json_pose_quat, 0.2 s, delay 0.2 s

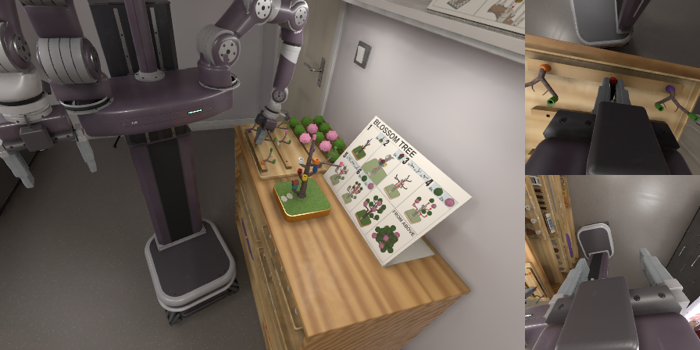R 323 -257 346, 0 0 -100, 0 -100 0, 94. L 7 381 56, -9 -32 -94, -96 27 1, 12. Base. Camera 857 -140 701, -64 42 -65, 50 86 6
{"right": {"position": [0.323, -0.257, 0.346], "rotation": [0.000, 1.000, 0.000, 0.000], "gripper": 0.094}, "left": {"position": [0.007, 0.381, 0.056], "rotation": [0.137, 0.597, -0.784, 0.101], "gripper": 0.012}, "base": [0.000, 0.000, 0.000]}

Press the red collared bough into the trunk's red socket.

{"right": {"position": [0.323, -0.256, 0.346], "rotation": [0.000, 1.000, 0.000, -0.001]}, "left": {"position": [0.007, 0.381, 0.063], "rotation": [0.139, 0.597, -0.784, 0.103], "gripper": 0.000}}
